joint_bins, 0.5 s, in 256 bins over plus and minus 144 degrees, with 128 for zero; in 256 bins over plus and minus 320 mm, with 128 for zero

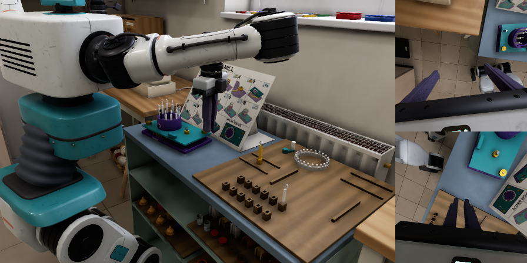R joints 116 63 -117 128 -83 79 -32, 355 -254 864, 1 1 -100, 100 7 1, 16. L joints -22 128 32 108 125 -83 34, 399 324 1007, 0 0 -100, 0 -100 0, 128. Torso joints 287. Base. Camera -358 -750 1236, 73 55 -41, 61 -79 1

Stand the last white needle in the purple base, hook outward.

129 153 128 127 122 138 149 33 128 128 128 128 128 128 128 255 128 128 128 128
